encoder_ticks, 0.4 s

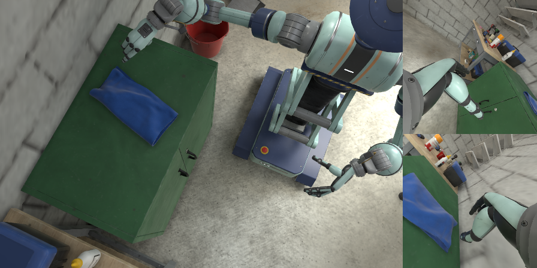R joints -22 66 74 108 57 -77 -12, 372 -708 1064, 32 -47 -82, 90 -12 42, 36, tips 15 12 124, 15 82 126, 6 43 74, -10 40 66. L joints 25 23 -20 134 43 -75 89, 479 27 927, 7 -93 -36, -97 -14 19, 96, tips 15 12 123, 21 -106 124, 4 -106 125, -13 -107 122. Torso joints 264. Camera 784 -255 2058, -24 -11 -96, -40 91 -1
1797,2794,2890,3274,2702,1168,1908,36,15,12,124,15,82,126,6,43,74,-10,40,66,2327,2306,1823,3576,2535,1199,3064,96,15,12,123,21,-106,124,4,-106,125,-13,-107,122,264

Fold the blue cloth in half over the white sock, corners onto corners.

done
